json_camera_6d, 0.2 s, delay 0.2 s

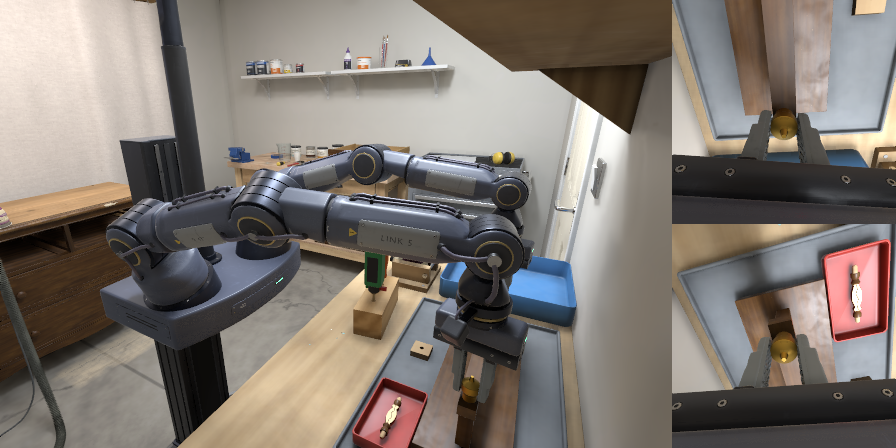R 199 238 517, 1 94 33, -79 -19 58, 25. L 355 144 779, 2 94 33, -79 -19 58, 25. Base. Camera 542, -1 -94 -33
{"right": {"position": [0.199, 0.238, 0.517], "rotation": [-0.612, 0.268, -0.744, -0.791, -0.193, 0.581], "gripper": 0.025}, "left": {"position": [0.355, 0.144, 0.779], "rotation": [-0.611, 0.271, -0.743, -0.791, -0.191, 0.581], "gripper": 0.025}, "base": [0.000, 0.000, 0.000]}

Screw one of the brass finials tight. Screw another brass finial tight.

{"right": {"position": [0.199, 0.239, 0.517], "rotation": [-0.999, 0.029, -0.029, -0.037, -0.330, 0.943], "gripper": 0.016}, "left": {"position": [0.355, 0.143, 0.779], "rotation": [-0.999, 0.023, -0.032, -0.038, -0.331, 0.943], "gripper": 0.016}, "base": [0.000, 0.000, 0.000]}
